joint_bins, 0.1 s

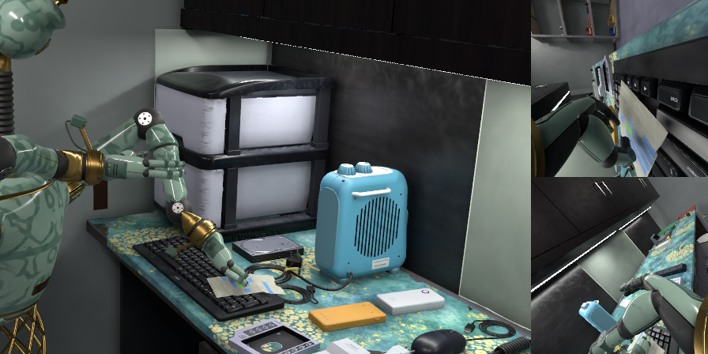R joints 144 27 81 138 44 69 23, 352 56 302, 41 91 -4, 91 -41 -8, 81, tips 13 -10 103, 18 89 104, 3 90 105. L joints 136 26 17 117 4 31 -98, 495 175 31, 61 38 -69, -54 84 -2, 13, tips 14 -22 91, 14 -58 91, 5 -37 63. Torso joints 552. Camera 828 -1213 630, -20 95 -25, 97 22 5

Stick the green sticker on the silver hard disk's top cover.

128 128 128 128 128 128 128 255 128 128 128 128 128 128 128 128 128 126 128 129 127 127 129 128 41 128 128 128 128 128 128 128 128 128 128
